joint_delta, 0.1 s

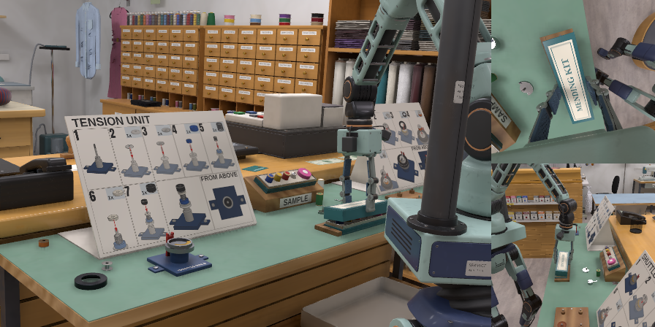R joints -26 34 -10 108 6 46 62, 446 138 59, -12 -5 -99, -74 -66 12, 56. Torso joints 381. Base. Camera -927 457 410, 98 -2 -19, -1 -100 5

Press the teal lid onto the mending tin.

R496495499512499491503488
